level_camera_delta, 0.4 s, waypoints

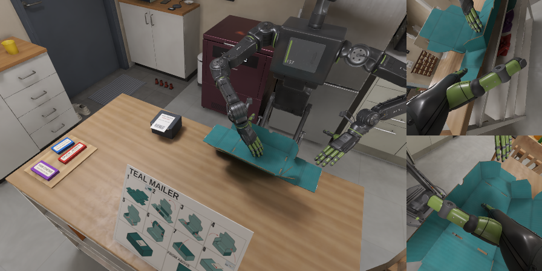R 213 822 774, -21 92 32, 83 34 -44, 96, tips 123 19 41, 27 144 97, 4 154 102, -18 145 97, -38 123 85. L 619 818 668, 10 97 -21, 94 -2 35, 96, tips 123 -19 41, 27 -143 97, 4 -154 101, -18 -145 98, -38 -123 85. Base. Camera 1702, 2 71 70, 100 -3 0

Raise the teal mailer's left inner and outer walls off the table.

R498508504504500505500t500500500i500500500m499492506r500500500l500500500 L525532555487484507500t500500500i500497496m500500500r500500500 B500500500
